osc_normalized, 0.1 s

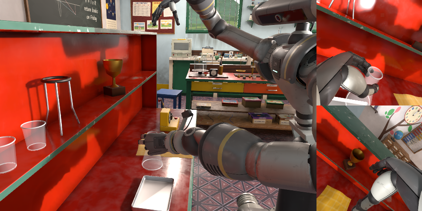R 585 -173 1343, 0 0 -100, 100 0 0, 81, tips 13 -10 103, 18 89 104, 3 90 105, -11 90 102, -24 88 86. L 579 155 969, 27 -87 -42, -96 -29 0, 25, tips 13 -21 104, 19 -59 105, 5 -58 104, -8 -35 47, -18 -35 43. Camera 438 846 1291, 17 -94 -28, -98 -17 0

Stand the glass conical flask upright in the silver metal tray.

[0.000, 0.000, 0.000, 0.000, 0.000, 0.000, -1.00, 0.000, 0.000, 0.000, 0.000, 0.000, 0.000, 0.000, 0.000, 0.000, 0.000, 0.000, 0.000, 0.000, 0.000, 0.000, -0.022, 0.023, -0.113, 0.000, 0.002, -0.021, 0.75, 0.000, 0.000, 0.000, 0.000, 0.000, 0.000, 0.000, 0.000, 0.000, 0.000, 0.000, 0.000, 0.000, 0.000, 0.000]
